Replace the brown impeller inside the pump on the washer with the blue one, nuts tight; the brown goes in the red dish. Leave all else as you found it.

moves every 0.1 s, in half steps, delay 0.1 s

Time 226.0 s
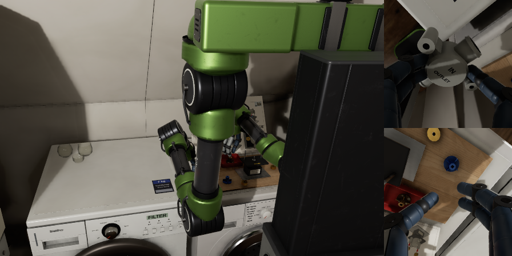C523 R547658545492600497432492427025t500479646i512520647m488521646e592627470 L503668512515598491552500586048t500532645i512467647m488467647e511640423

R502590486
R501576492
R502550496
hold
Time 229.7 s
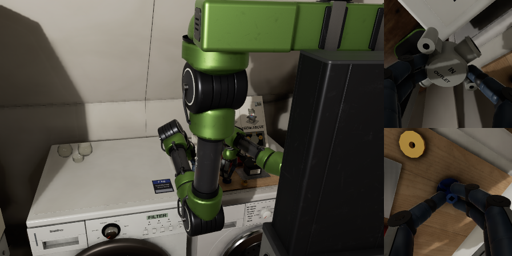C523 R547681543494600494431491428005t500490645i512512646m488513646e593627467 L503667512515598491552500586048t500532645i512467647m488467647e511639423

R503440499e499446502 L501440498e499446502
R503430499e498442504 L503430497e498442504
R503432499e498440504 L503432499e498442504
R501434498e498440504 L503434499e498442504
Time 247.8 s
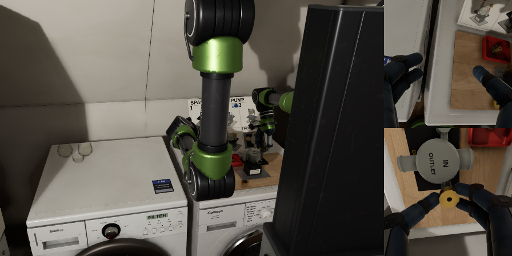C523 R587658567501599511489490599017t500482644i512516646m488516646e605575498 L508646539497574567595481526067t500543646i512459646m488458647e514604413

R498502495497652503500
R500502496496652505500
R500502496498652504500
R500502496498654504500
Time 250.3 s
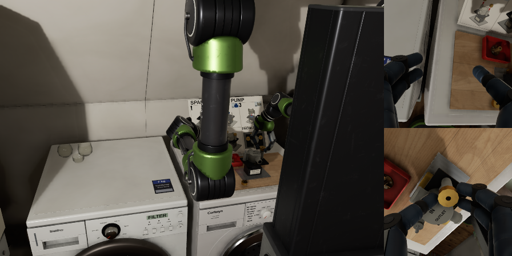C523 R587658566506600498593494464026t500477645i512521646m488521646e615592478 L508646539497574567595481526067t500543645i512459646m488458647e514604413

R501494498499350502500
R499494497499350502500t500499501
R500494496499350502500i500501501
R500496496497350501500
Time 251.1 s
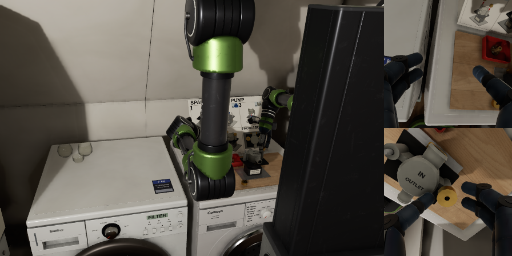C523 R588658567501600506529494595036t500473646i512526647m488525646e608573500 L508646539497574567595481526067t500543645i512459646m488458647e514604413

R504496495498350499500
R502496496499348497500
R503496499499348497500
R501498498499348497500
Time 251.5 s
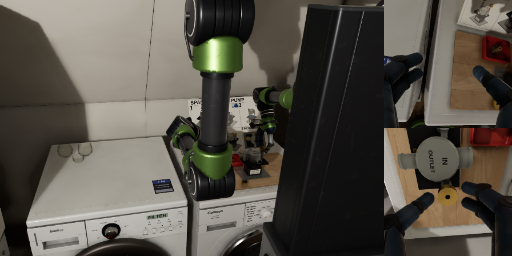C523 R588658567496600505450494586036t500473646i512526647m488525646e603573500 L508646539497574567595481526067t500543645i512459646m488458647e514604413

R502496501502350496500
R503498499502350496500
R503498499502350496500
R501498498502348496500
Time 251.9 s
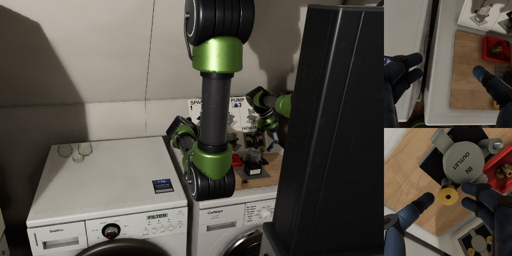C523 R588658567493600501403493522036t500473646i512526647m488525646e602582490 L508646539497574567595481526067t500543645i512459646m488458647e514604413

R500498500503348497500
R498498499503348499500
R498498499503348499500
R500498500504354500500
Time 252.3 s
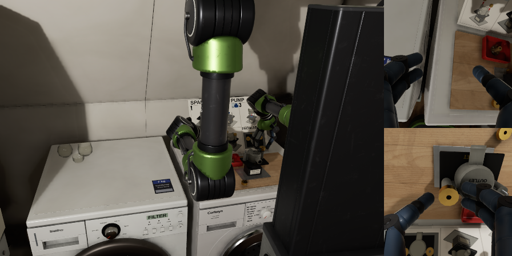C523 R587658567495600495418493443036t500473646i512526647m488525646e606590478 L508646539497574567595481526067t500543646i512459646m488458647e514604413

R500498500504372500500
R500498500506398500500
R500498500504436500500
R500498500504466502500
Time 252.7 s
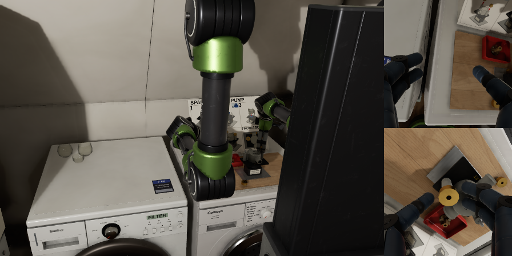C523 R587658567499600494472494404036t500473646i512526647m488525646e610594471 L508646539497574567595481526067t500543646i512459646m488458647e514604413

hold
hold
hold
hold
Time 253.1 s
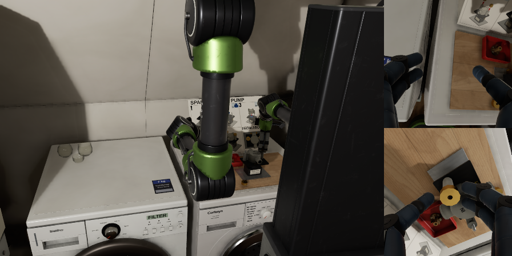C523 R587658568499600495481495402036t500473646i512526647m488525646e610595471 L508646539497574567595481526067t500543645i512459646m488458647e514604413

Rt500505500i500495500m500497501
Rt500506500i500494500m500496501
Rt500506500i500494500m500496501
Rt500506500i500494500m500494500
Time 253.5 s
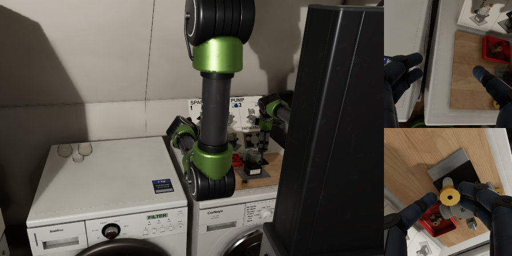C523 R587658568499600495481495402026t500478646i512521647m488522647e610595471 L508646539497574567595481526067t500543646i512459646m488458647e514604413

Rt500502499i500498499m500498499
Rt500504498i500496498m500496498
Rt500507497i500493498m500495498
Rt500504498i500495498m500497499
R501498498500504500500t500504499
R503498497500522500500t500505498i500494498m500497499
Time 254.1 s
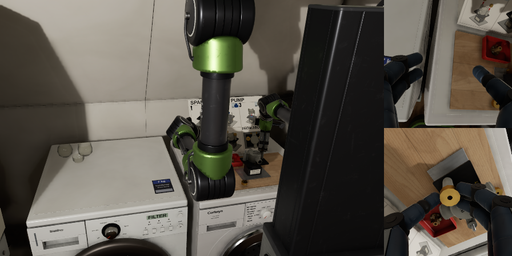C523 R587658568499600495481495402019t500482644i512519646m488518646e610595471 L508646539497574567595481526067t500543645i512459646m488458647e514604413

R504498495500548500500t500506498i500493498m500496499
R504498495500586500500
R504498495500616500500t500506498
R503498497500636500500
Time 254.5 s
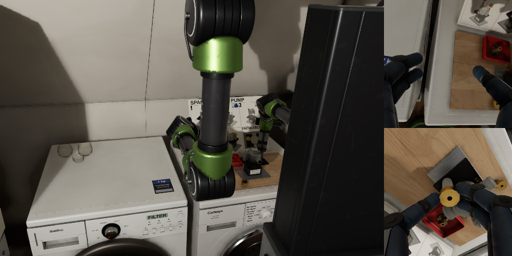C523 R587658567497600495453494412018t500482644i512518646m488517646e608593473 L508646539497574567595481526067t500543645i512459646m488458647e514604413

R503498497501646498500t500508497i500494498m500495498
R503498497499650497500t500509497i500493498m500494498
R503498497499652497500t500510497i500492498m500493498
R504498495498652499500
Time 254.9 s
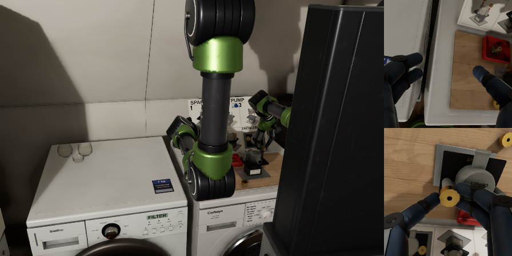C523 R588658567494600499405493471018t500482644i512518646m488517645e603586484 L508646539497574567595481526067t500543646i512459646m488458647e514604413

R502498494498652499500
R502498494496652498500i500492497
R502498494496652498500
R500498494496652500500
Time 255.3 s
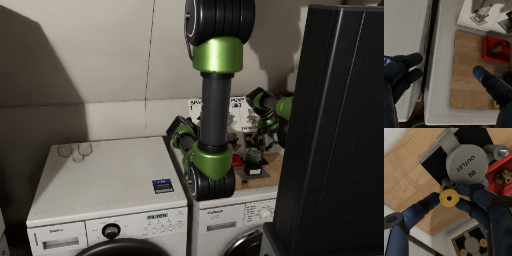C523 R588658567495600504414493551017t500482644i512517646m488516645e602576496 L508646539497574567595481526067t500543645i512459646m488458647e514604413

R500498494497652501500
R500498494497652501500
R499498491497652501500
R499498493497654503500
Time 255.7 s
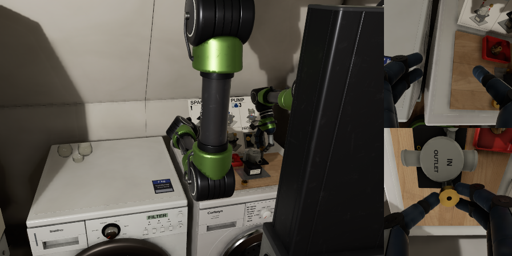C523 R588658567500600507479494598017t500482644i512517646m488516645e605571501 L508646539497574567595481526067t500543645i512459646m488458647e514604413

R499498493498654504500
R498498495498654504500
R498498495500652504500
R497498497500652504500
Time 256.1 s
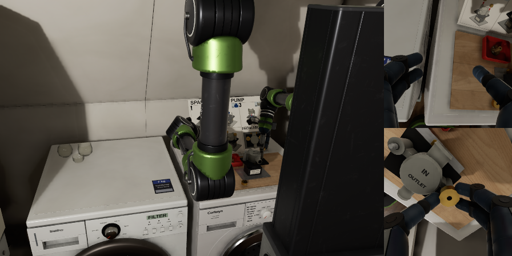C523 R587658566505600505558493581017t500482644i512518646m488516645e611580494 L508646539497574567595481526067t500543645i512459646m488458647e514604413

R497498497500652504500
R499498497500654504500
R498498499502654505500
R498498499502654505500
